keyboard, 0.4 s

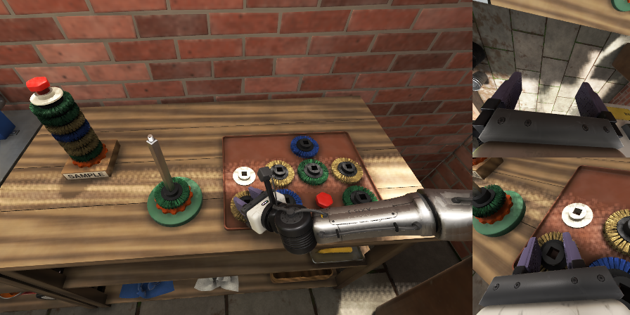R 27 537 307, -54 50 68, 78 0 62, 40. L -409 234 68, 0 100 0, 100 0 6, 94. Camera 581, 0 77 64, 100 0 0

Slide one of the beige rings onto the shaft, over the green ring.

R> r4 x39
